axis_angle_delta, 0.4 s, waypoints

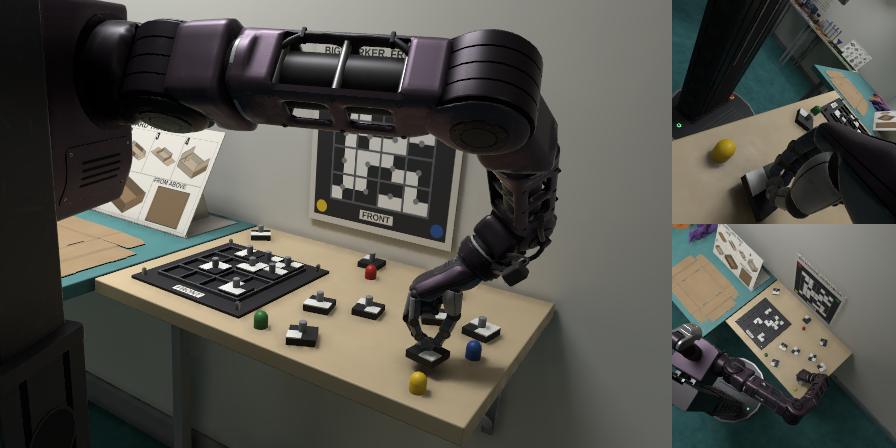R 230 -446 45, 0 0 -100, -1 100 0, 6, tips 13 29 104, 20 48 105, 5 47 105, -8 34 53, -18 33 48. Base. Camera -483 -465 404, 94 21 -28, 23 -97 6

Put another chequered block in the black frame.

position: 3.5 7.1 3.7; rotation: 0.05 0.04 1.00 0.6; gripper: 0.0; thumb: 0.0 0.3 -0.1; index: -0.1 -0.2 -0.1; middle: 0.0 -0.2 -0.1; ring: 0.0 0.1 -0.2; little: 0.0 0.1 -0.2
base: 0.0 0.0 0.0
